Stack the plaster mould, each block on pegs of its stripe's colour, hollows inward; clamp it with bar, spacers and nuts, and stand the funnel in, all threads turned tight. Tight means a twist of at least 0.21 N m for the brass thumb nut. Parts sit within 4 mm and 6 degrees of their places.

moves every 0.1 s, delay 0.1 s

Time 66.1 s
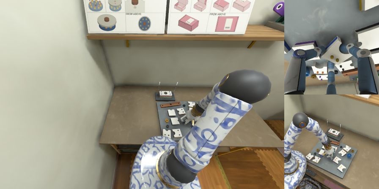C549 R590678338506598517431492572043t500473646i529515646m474514646e567546296

R500485500
R500492500
Ri491498498
hold
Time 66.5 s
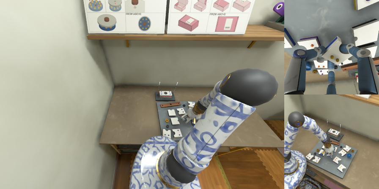C549 R590673338506598517431492572043t500474646i529515646m474514646e563542292

hold
R498493507500502500500t500502499e492498504
R494485515500504501500i490498497e484496504
R489476526500506501500m508499498e478495503
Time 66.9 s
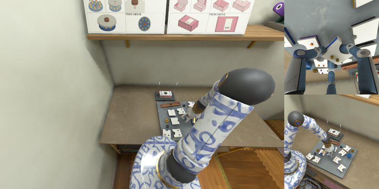C549 R590672340506598516433492574043t500474645i528516646m474514646e562542292

R487469533500508500500e476495502
R485464538499510500500m509499498
R484462540500511501500
R484463540500510501500
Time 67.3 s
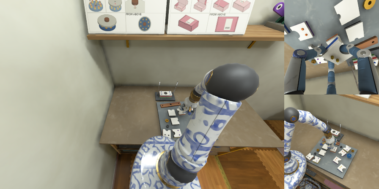C549 R584658354507599515443492582043t500474645i528516646m474514646e552540293

R484464539500510501500
R484464540500510501500m509498497
R483466541500510500500
R483471544500511500500
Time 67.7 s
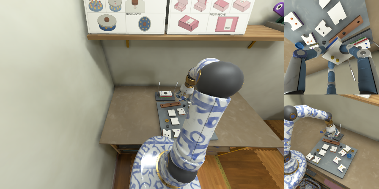C549 R576641373509599513458492590043t500474645i528516646m474514646e545541298

R481476547501511501500t500501500
R480484550501511501500
R480491551501510500500
R480500551501510500500
